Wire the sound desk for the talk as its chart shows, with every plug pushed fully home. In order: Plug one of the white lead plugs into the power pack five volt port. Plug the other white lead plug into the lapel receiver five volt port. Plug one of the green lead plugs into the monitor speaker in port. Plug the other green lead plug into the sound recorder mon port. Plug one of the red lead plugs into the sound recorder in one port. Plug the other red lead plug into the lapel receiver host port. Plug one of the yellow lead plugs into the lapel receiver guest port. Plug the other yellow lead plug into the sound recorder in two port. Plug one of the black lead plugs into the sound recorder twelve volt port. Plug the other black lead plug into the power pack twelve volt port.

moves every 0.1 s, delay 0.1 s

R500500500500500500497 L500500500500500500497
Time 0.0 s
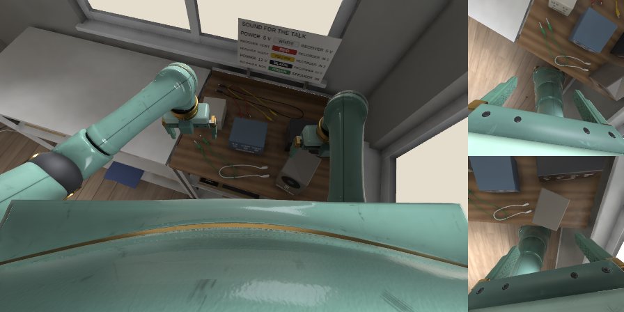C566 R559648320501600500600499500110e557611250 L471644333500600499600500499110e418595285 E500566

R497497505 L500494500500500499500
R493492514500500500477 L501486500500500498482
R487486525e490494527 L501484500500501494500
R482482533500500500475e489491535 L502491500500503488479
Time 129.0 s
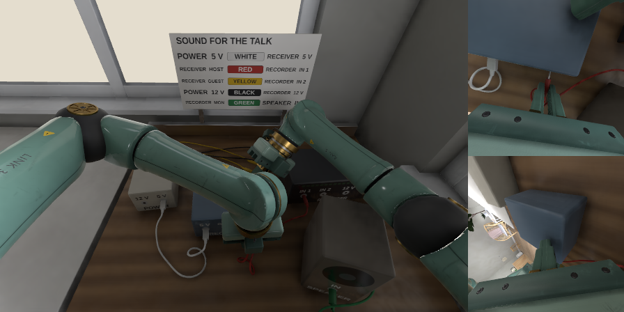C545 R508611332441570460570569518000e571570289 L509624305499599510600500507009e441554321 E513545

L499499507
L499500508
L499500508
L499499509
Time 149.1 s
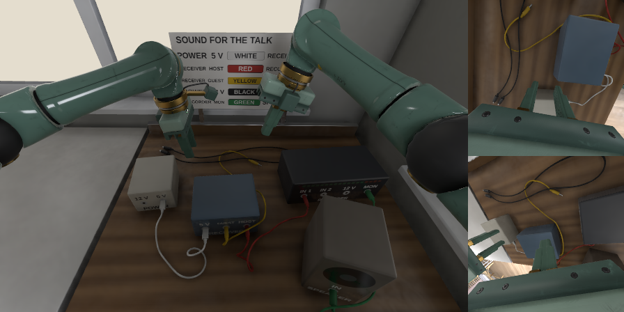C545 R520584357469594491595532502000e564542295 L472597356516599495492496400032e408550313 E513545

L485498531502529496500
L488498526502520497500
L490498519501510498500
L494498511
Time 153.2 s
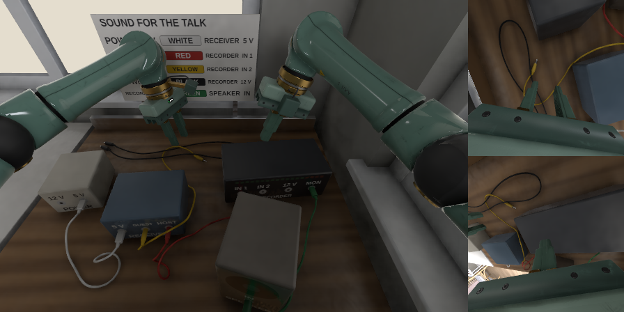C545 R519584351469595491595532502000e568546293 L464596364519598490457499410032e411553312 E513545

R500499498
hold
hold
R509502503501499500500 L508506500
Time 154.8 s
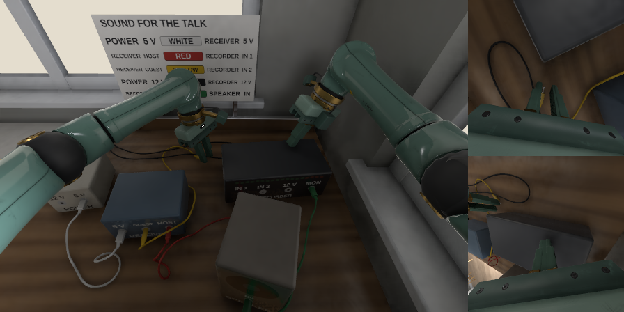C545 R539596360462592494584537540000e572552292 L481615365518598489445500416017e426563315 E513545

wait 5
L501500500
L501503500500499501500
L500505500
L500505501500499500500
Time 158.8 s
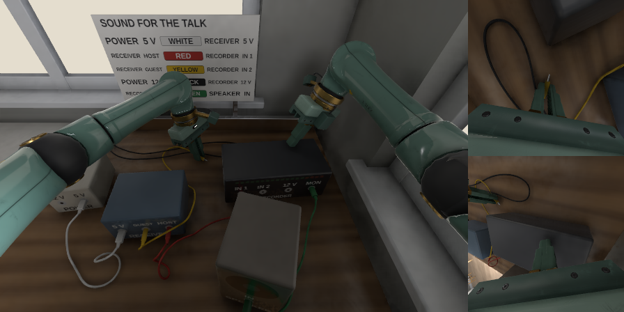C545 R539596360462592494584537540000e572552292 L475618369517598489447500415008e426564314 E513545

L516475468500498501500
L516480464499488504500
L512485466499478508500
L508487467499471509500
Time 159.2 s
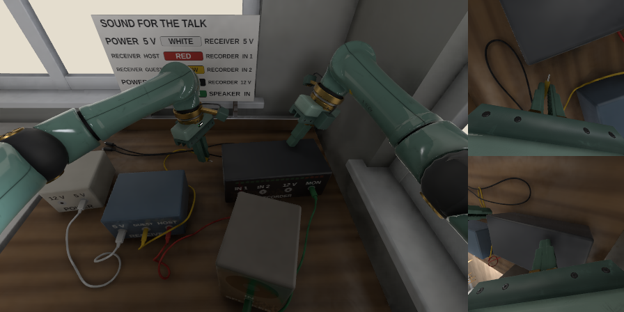C545 R539596360462592494584537540000e572552292 L481608355513599492461498408008e418559314 E513545

L505487468500469510500
L504487468501469510500
L503487468502469509500
L502487468503469509500
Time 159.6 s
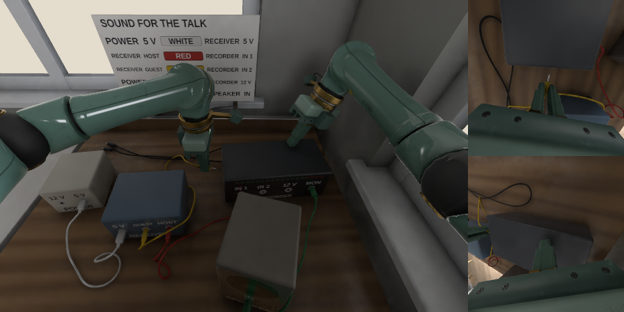C545 R539596360462592494584537540000e572552292 L483603342501600498505498400008e416551315 E513545

L502486468504469508500
L504484469505468508500
L506482471506469508500
L512480477507469507500
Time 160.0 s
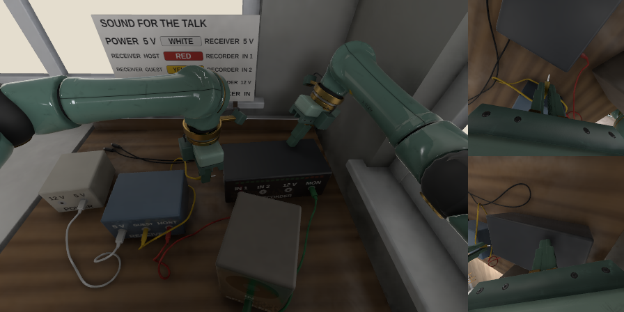C545 R539596360462592494584537540000e572552292 L484597330489599503548508413008e419539317 E513545

L519480484508469507500
L526484491509469506500
L530490496510469506500
L532496498511470505500
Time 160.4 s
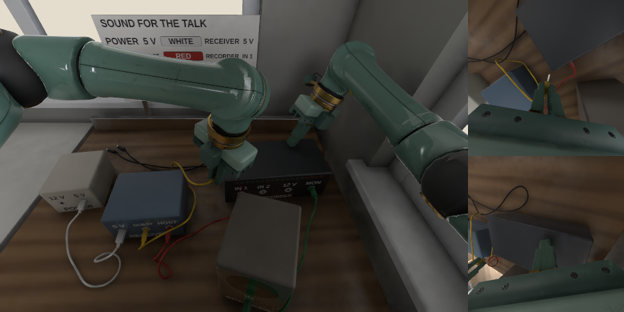C545 R539596360462592494584537540000e572552292 L492591326478597508576522439008e430527319 E513545

L533498499513470504500e551483496
R500501499 L533500497514471504500
R500502500 L532501495514472503500
R500503500 L532501493513476502500
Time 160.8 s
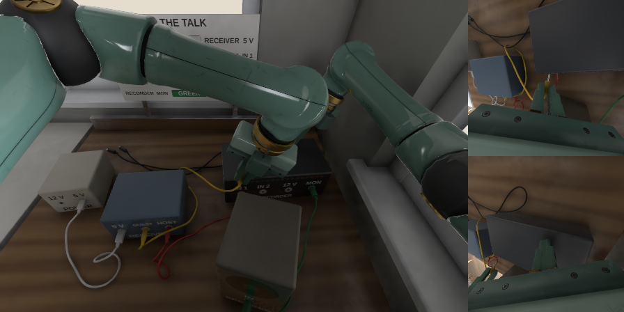C545 R539596360462592494584537540000e572552292 L507590325464592514592537488008e458517315 E513545

R500504499 L530502492512480502500
R500505499 L527502493507488501500
R500506499 L522502494
L513501496
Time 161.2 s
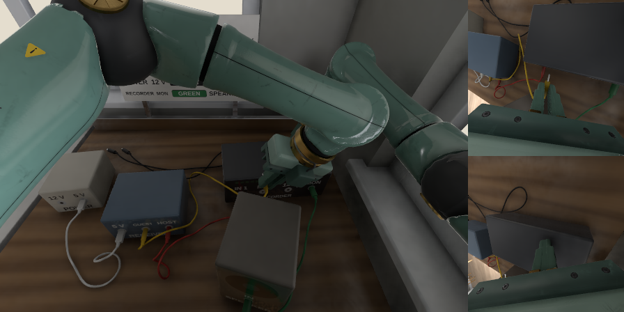C545 R539596360462592495584537540000e572552292 L518591322459590516591540510008e471515311 E513545

hold
L500500500500500500500
hold
L500500500
L500506501
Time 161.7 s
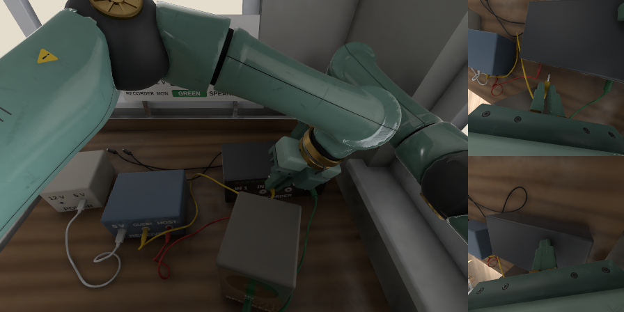C545 R539596360462592495584537540000e573552292 L520591322460590516591539510008e474516309 E513545

L500514501
L499520501
L499523502
R500508499 L499527502
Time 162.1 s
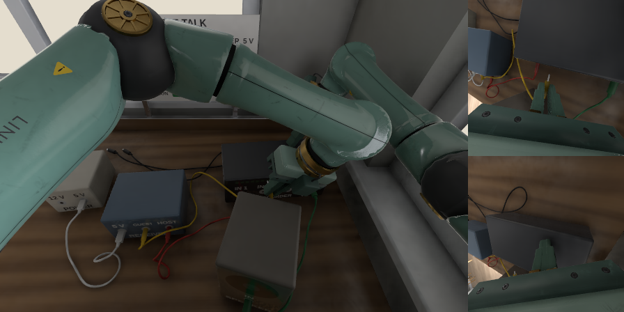C545 R539596360462592495584537540000e573552292 L519598322459590516591540510008e475519310 E513545

R500509499 L500527502e501522504
R500511499 L500523503
R500512500 L500520503
R500514499 L500514504
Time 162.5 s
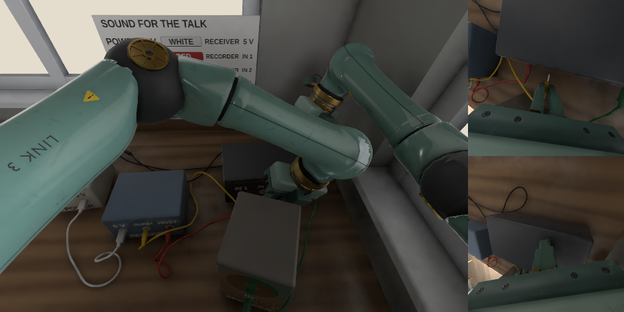C545 R539597361462592495584537540000e572552293 L519609323459590516591540510008e476528312 E513545

R500515499 L500509505
L499504504
hold
L500500502
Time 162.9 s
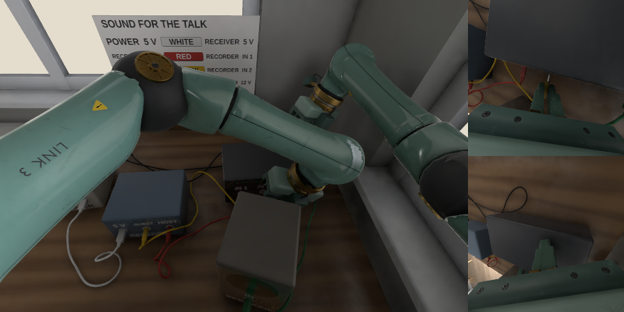C545 R539597361462592495584537540000e572552293 L519612324460590517591539510008e476532312 E513545

hold
L501500502
L501500504
L501500507
L501500508
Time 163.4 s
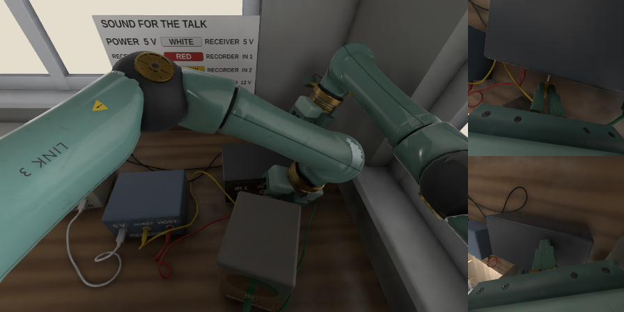C545 R539597361462592495584537540000e572552293 L519612325460590517591539510008e476532312 E513545

L500500508
L500500509
L500500511
hold
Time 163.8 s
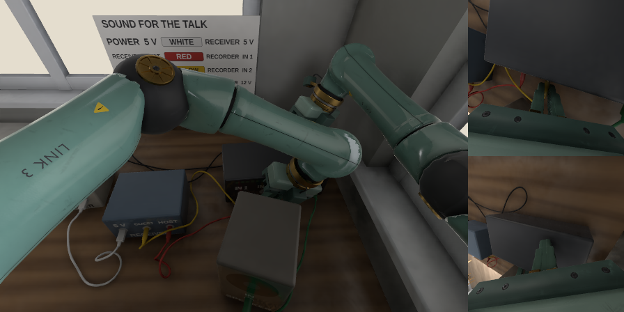C545 R539597361462592496584537540000e572552293 L519612328459590515591540510008e476533313 E513545

L501500506
L501500507
L501500508
L501500509
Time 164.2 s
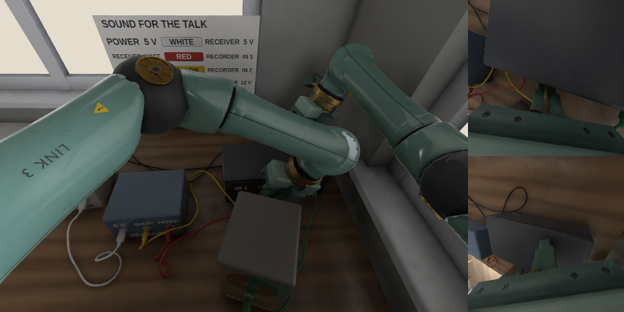C545 R539597361462592496584537541000e572552293 L519612328459590515591540510008e476533313 E513545

L501500509
L501500510
L501500510
L501500510
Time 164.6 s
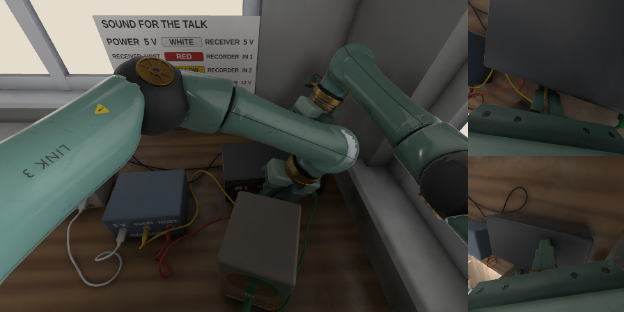C545 R539597361462592496584536541000e572552293 L519612329459590515591540510008e476533313 E513545

L501500509
L501500509
hold
L501500510
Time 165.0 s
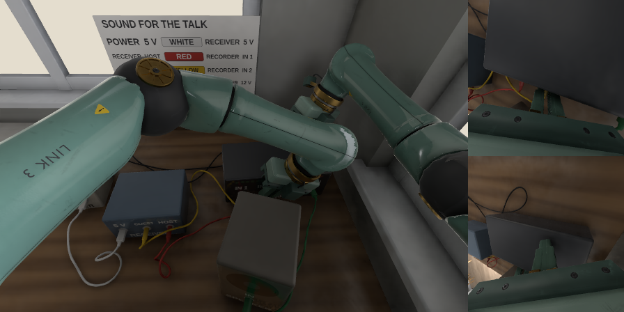C545 R539597361462592496584536541000e572552293 L519612330459590514591540510008e476533313 E513545

hold
hold
L500500505
L498500500503502499518
L498500499
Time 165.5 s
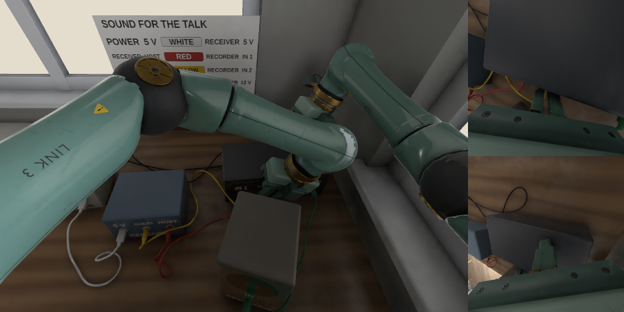C545 R539597361462592496584537541000e572552293 L518612329460590515591539510008e475533313 E513545

hold
hold
hold
R500515500
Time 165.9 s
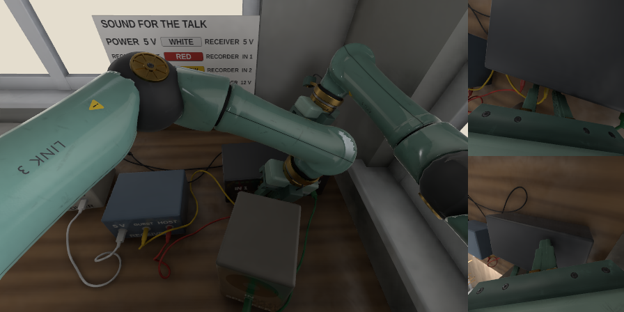C545 R539597361462592495584537540000e572552293 L518612329460590517592539509026e474532313 E513545

hold
hold
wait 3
L500502503
hold
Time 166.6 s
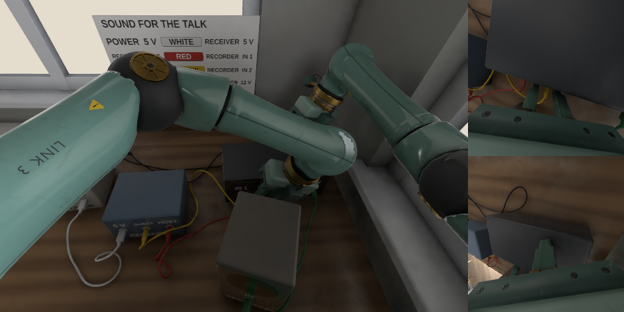C545 R539597361462592495584537540000e572552293 L518612329460590517592539509026e474532313 E513545

hold
hold
L503490500500499500500
L506477498501498499500
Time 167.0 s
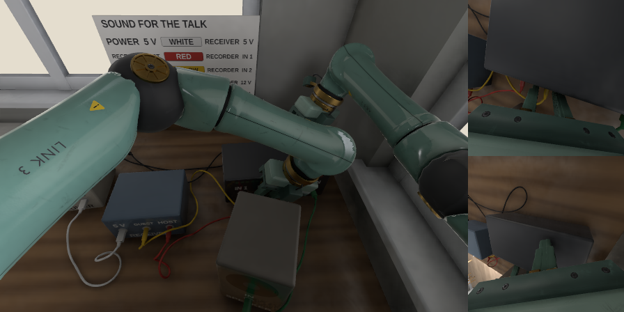C545 R539597361462592495584537540000e572552293 L518612329460590517592539509026e474532313 E513545

L506463498502495498500
L501456499502492497500
L488455505502490496500
L474461511502490495503
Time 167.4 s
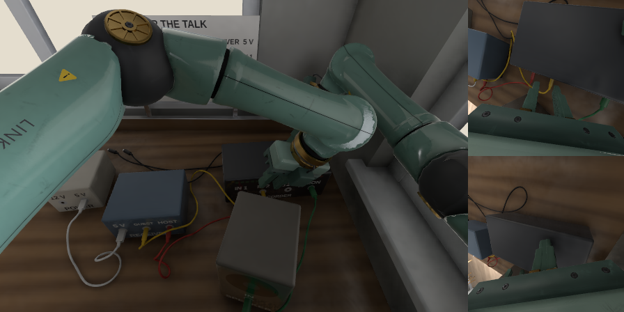C545 R539597361462592495584537540000e572552293 L519595328462591517592535518026e474522312 E513545

L462474517502490495500
L455486521502489496500
L451497523502489496500
L450504523502489496500e449503507
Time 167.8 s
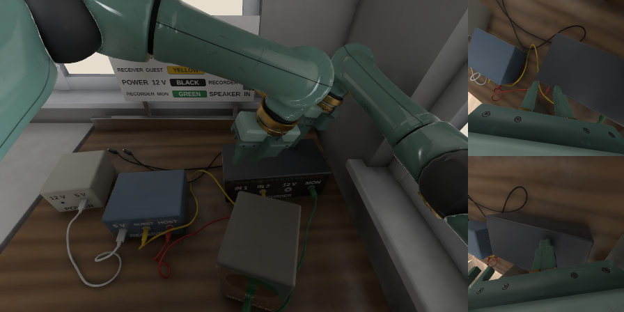C545 R539597361462592495584537540000e572552293 L503585335466593515590527533029e457511314 E513545

L450508523502489496500
L451510523502489496500
L452511523502489496500
L452510523502489496503
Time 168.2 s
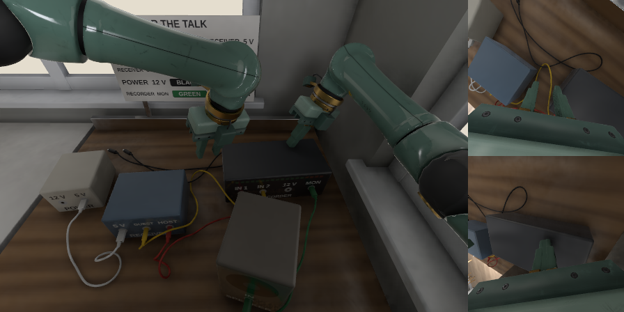C545 R539597361462592495584537540000e572552293 L482588344471595513585520548029e436513316 E513545

L451510522502489496500
L451510522502489496500
L452510523501490496500
L451510523501490496500
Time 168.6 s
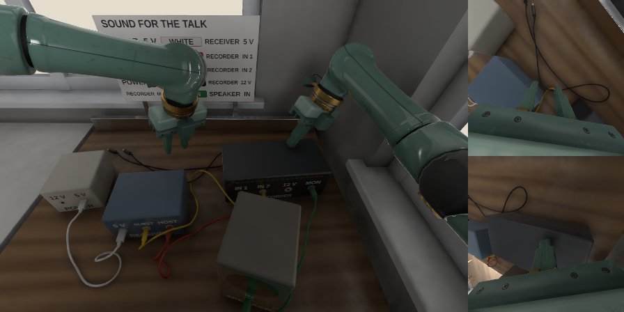C545 R539597361462592495584537540000e572552293 L462592352475596511578513562032e417517314 E513545

L451510522501489496500
L452510522501489497500
L452510523502489497500
L452511522501489496500
